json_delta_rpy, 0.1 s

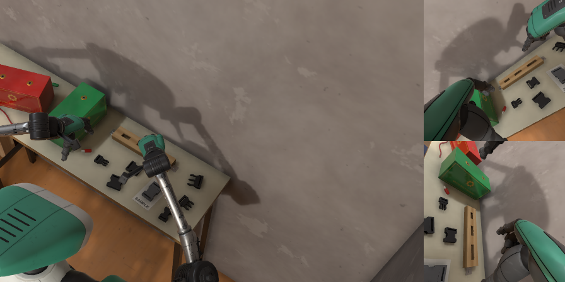R 577 7 975, 35 -5 -94, 54 83 16, 72, tips 15 -12 123, 15 106 124, 6 44 75, -10 40 66, -21 39 60. L 454 199 1035, 0 0 -100, -100 0 0, 96, tips 15 12 123, 23 -106 124, 6 -106 125, -10 -40 66, -21 -39 59. Camera -225 -524 2455, 53 23 -82, 51 -86 9

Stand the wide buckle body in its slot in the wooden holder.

{"right": {"position": {"x": -11.9, "y": -1.2, "z": 0.7}, "rotation": {"roll": 0.7, "pitch": 3.7, "yaw": -0.1}}}
